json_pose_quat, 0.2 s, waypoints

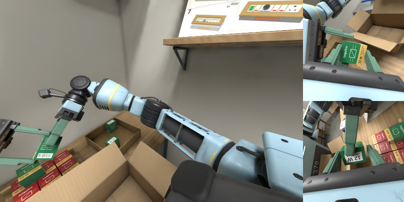R 563 -34 228, -42 72 -55, 86 13 -49, 71. L 556 -9 230, -51 -74 -44, -45 66 -60, 62. Base. Camera 181 -69 473, 59 -68 -44, -75 -66 0
{"right": {"position": [0.563, -0.034, 0.228], "rotation": [0.463, -0.652, -0.592, -0.098], "gripper": 0.071}, "left": {"position": [0.556, -0.009, 0.230], "rotation": [0.348, 0.100, -0.843, 0.399], "gripper": 0.062}, "base": [0.000, 0.000, 0.000]}

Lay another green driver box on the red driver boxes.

{"right": {"position": [0.566, -0.039, 0.233]}, "left": {"position": [0.558, -0.004, 0.234], "rotation": [0.348, 0.100, -0.842, 0.399], "gripper": 0.054}}
